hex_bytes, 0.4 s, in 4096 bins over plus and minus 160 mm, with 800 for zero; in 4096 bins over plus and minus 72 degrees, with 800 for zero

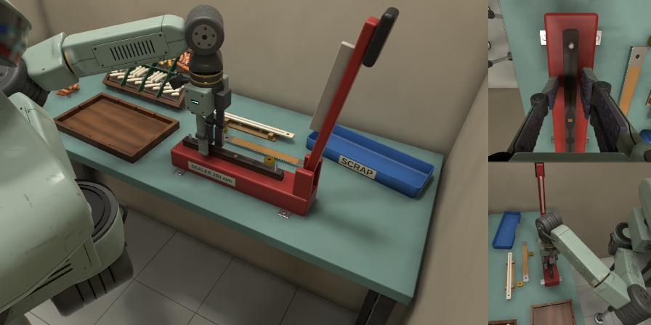R -64 496 670, 0 100 0, 48 0 88, 31. Base. Camera 577, 2 64 77, 100 -3 0

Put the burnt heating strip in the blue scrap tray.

800801807800800800E75800800800
